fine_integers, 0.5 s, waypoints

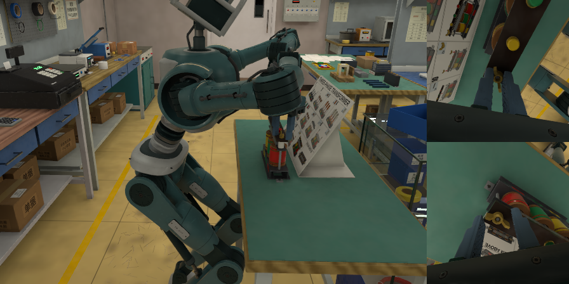R 307 -121 148, -1 0 -100, -80 60 0, 38. L 277 69 151, 0 0 -100, -95 -32 0, 13. Base. Camera 279 -1149 525, -16 91 -37, 98 17 0
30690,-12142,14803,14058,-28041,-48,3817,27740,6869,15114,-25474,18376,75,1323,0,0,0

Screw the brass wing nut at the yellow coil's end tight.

30632,-12175,14869,14016,-28068,-40,817,27593,6913,15138,-25452,18384,94,821,-31,1,-1
